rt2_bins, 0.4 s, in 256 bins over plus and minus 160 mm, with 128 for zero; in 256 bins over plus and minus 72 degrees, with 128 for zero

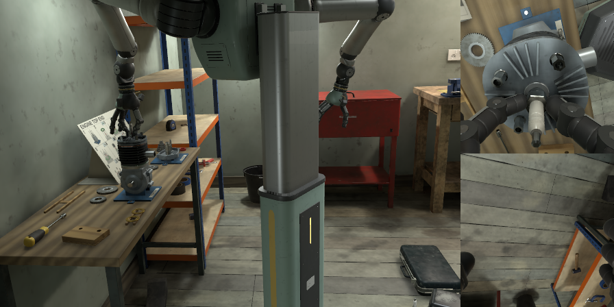R 94 -634 202, 26 5 -96, 62 76 21, 117, tips 0 -68 145, 23 67 147, 0 67 147, -23 67 147. L 553 81 261, 0 0 -100, -98 -22 0, 15, tips 0 17 144, 23 -79 145, 0 -16 146, -23 -78 145. Base. Camera -784 1034 596, 64 -72 -27, -76 -65 -5

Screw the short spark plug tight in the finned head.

0 128 128 128 128 128 128 17 128 128 128 128 128 128 128 128 128 128 128 128 128 128 128 127 127 135 222 128 140 132 128 128 128 128 111 135 128 128 128 128 128 128
